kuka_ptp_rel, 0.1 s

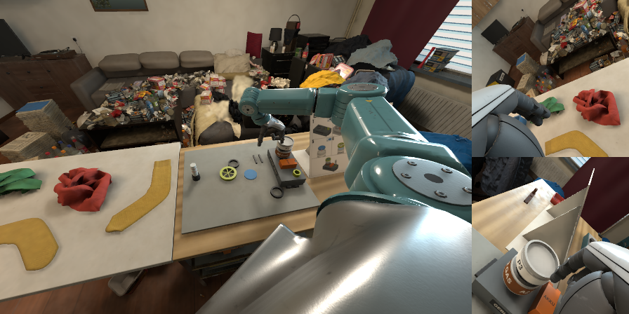R joints 86 69 -93 95 66 -112 147, 393 -512 171, -1 -1 -100, -53 -85 1, 58, tips 15 -4 125, 16 96 126, 7 44 74. L joints 125 50 -73 101 89 -103 50, 450 249 526, 0 0 -100, -100 0 0, 96, tips 15 12 123, 21 -106 124, 4 -106 125. Torso joints 385. Head -42 45. Camera 105 -54 595, 53 -47 -70, -67 -75 0

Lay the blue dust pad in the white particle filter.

R: PTP_REL {A1 -0.43, A2 -0.27, A3 -0.37, A4 2.74, A5 -1.77, A6 0.86, A7 -2.25}
R: GRIP(54.8)
R: SET_thumb({thumb_x 0.1, thumb_y -8.5, thumb_z -1.2})
R: SET_index({index_x 0.0, index_y 6.6, index_z -1.4})
R: SET_middle({middle_x -1.1, middle_y 0.0, middle_z 1.1})
